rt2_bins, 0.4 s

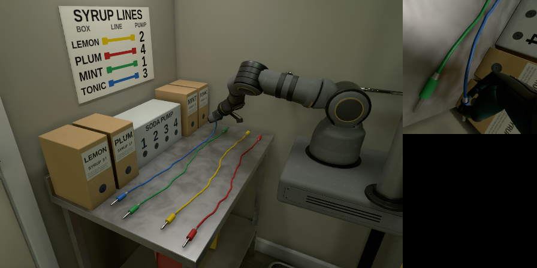R 575 -314 52, 30 -80 -52, 78 52 -35, 5, tips 14 26 104, 13 49 105, 5 38 53. Base. Camera 105 769 539, 41 -81 -43, -89 -45 0

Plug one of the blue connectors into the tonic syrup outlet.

0 122 123 129 109 166 199 255 127 128 128 128 128 128 128 128 128 128 128 128
